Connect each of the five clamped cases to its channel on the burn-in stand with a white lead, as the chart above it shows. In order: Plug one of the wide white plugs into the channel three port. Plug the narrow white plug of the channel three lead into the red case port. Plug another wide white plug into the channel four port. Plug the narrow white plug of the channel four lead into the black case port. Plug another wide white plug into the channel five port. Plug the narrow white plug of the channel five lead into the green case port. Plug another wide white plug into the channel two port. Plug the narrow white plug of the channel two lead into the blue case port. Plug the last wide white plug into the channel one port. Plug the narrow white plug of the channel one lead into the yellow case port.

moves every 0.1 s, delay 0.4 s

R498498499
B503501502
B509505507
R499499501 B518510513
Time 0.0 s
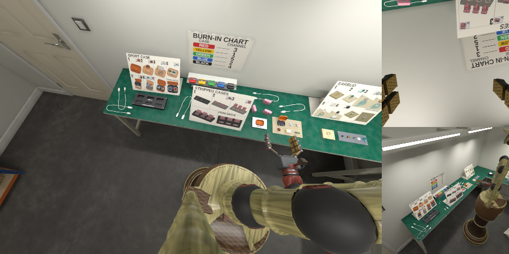C569 R612679310505517598401485508132e616563242

B527516519
B534520525
B539522528
B541523530
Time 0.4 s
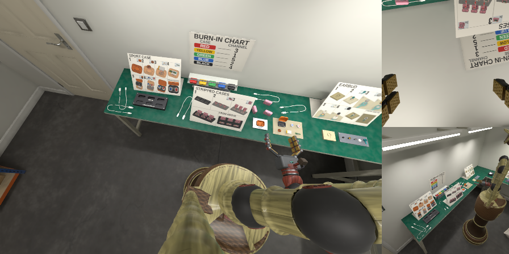C568 R611679312505517598402485508132e616563245

B541523529
B537521527
B532518523
B524514518
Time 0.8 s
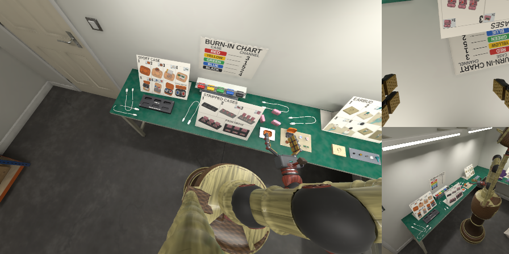C569 R611679311505517598402485508132e616563243

B515509511
hold
hold
hold
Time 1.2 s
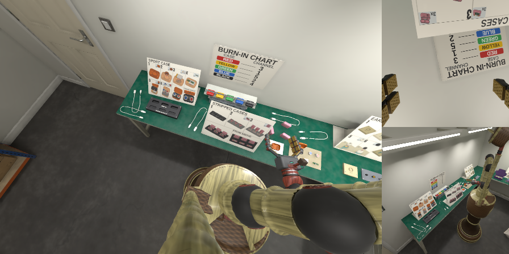C569 R612679309505517598402485508132e617563239

hold
hold
hold
hold
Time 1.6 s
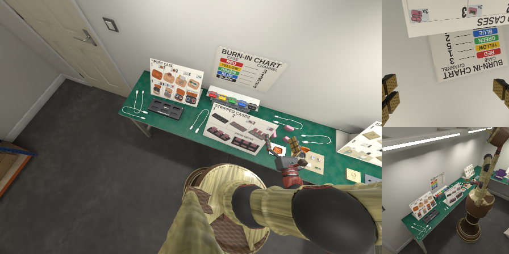C569 R612679310506517598402485508132e616563242

hold
hold
hold
R503491510493499500460
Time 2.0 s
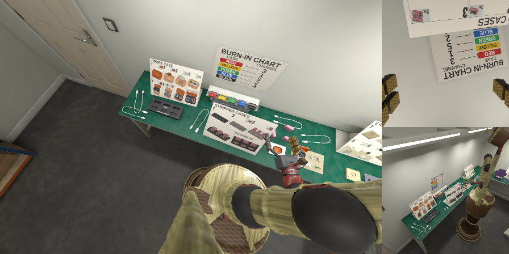C569 R612679310505517598402485508132e616563242

R508482522484498501460
R512470536475497500460
R513465541470497500500
R515463541470498499500
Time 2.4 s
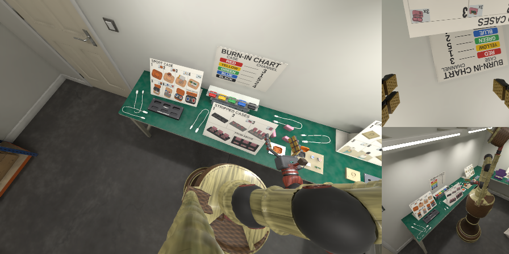C569 R613677313505523597402485508132e613560244

R516465536472499499460
R517469531475499498460
R517473526479499498460
R514478523482500498460
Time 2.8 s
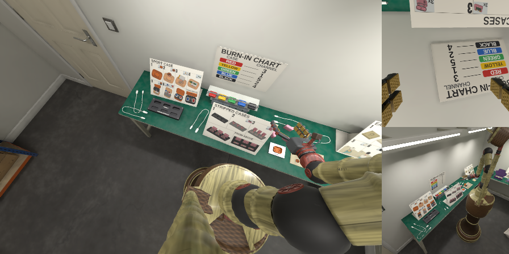C569 R618666327501554584401487509119e582532251

R511480521483500498460
R509479521484499498460
R509479521484498498461
R508481521483498498500
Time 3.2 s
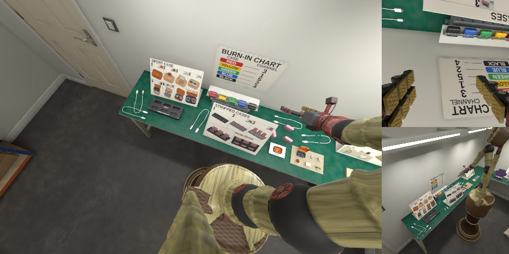C569 R625654341502579561401493512088e568523252

R509481521482498497500
R507484522481496496500
R500490523478489494500
R490503520478481493500
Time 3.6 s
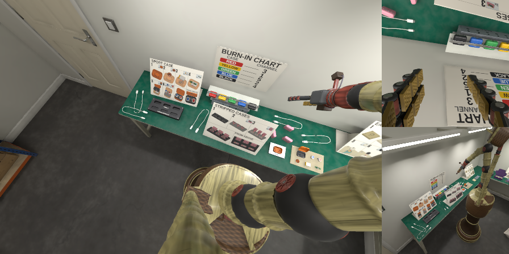C569 R628646350503591541400499510054e568523257

R477521510484473493500
R466537498490469495500
R458546490494466498500
R455547489496466500500
